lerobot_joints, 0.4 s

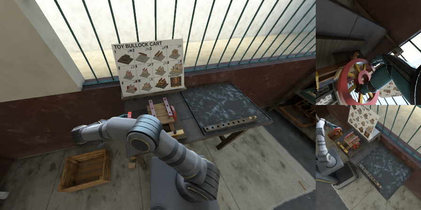R joints -59 47 18 75 -67 108 25, 331 304 950, 13 -98 -12, 88 17 -45, 68, tips 13 2 104, 18 83 105, 4 82 105. Torso joints 479. Base. Camera 17 158 1447, 65 -2 -76, -3 -100 0
{"j1.pos": -59.4, "j2.pos": 46.8, "j3.pos": 18.1, "j4.pos": 75.0, "j5.pos": -66.8, "j6.pos": 107.9, "j7.pos": 24.9, "grip.pos": 84, "thumb_x.pos": 13.1, "thumb_y.pos": 2.1, "thumb_z.pos": 104.2, "index_x.pos": 17.5, "index_y.pos": 83.2, "index_z.pos": 104.7, "middle_x.pos": 3.8, "middle_y.pos": 81.9, "middle_z.pos": 105.2, "t1.pos": 479.0, "forward.pos": 0.0, "left.pos": 0.0, "turn_left.pos": 0.0}

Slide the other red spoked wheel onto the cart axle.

{"j1.pos": -64.9, "j2.pos": 65.6, "j3.pos": 8.6, "j4.pos": 55.0, "j5.pos": -67.2, "j6.pos": 102.3, "j7.pos": 13.7, "grip.pos": 66, "thumb_x.pos": 13.4, "thumb_y.pos": 18.4, "thumb_z.pos": 103.4, "index_x.pos": 17.8, "index_y.pos": 71.2, "index_z.pos": 106.8, "middle_x.pos": 3.8, "middle_y.pos": 77.2, "middle_z.pos": 105.3, "t1.pos": 479.1, "forward.pos": 0.0, "left.pos": 0.2, "turn_left.pos": 0.0}
